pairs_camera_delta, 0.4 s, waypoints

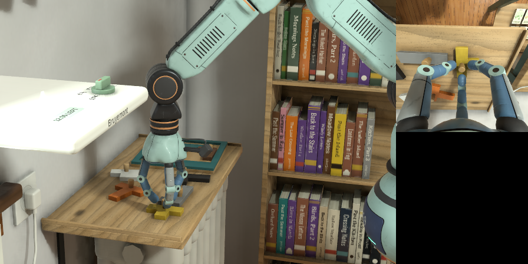R -71 141 1415, -1 95 30, -69 21 -69, 27, tips 0 -21 147, 18 11 147, -18 10 146. Camera 1443, 1 -95 -31

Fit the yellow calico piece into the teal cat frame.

position x=+0 y=+5 z=+2 rotation rx=+0.0 ry=+0.0 rz=+0.1 thumb thumb_x=+0 thumb_y=+1 thumb_z=+0 index index_x=+0 index_y=+0 index_z=+0 middle middle_x=+0 middle_y=+0 middle_z=+0
